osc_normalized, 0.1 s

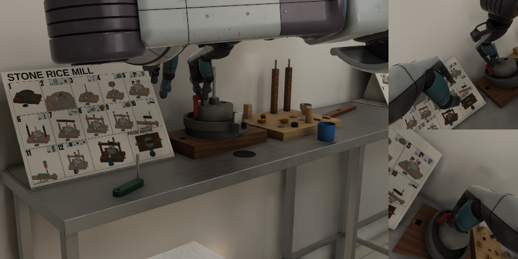R 737 47 170, 10 -9 -99, 99 -10 11, 0, tips 22 45 153, 24 71 154, 9 56 79. L 643 268 230, 39 -17 -91, -89 18 -41, 26, tips 22 -26 153, 22 -91 155, 9 -54 93. Base. Camera -373 957 419, 76 -60 -25, -62 -78 0

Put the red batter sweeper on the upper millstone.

[0.001, 0.002, -0.008, 0.000, 0.000, 0.000, 1.00, 0.000, 0.000, 0.000, 0.000, 0.000, 0.000, 0.000, 0.000, 0.000, 0.000, 0.000, 0.000, 0.000, 0.000, 0.000, 0.56, 0.000, 0.000, 0.000, 0.000, 0.000, 0.000, 0.000, 0.000, 0.000, 0.000, 0.000, 0.000]
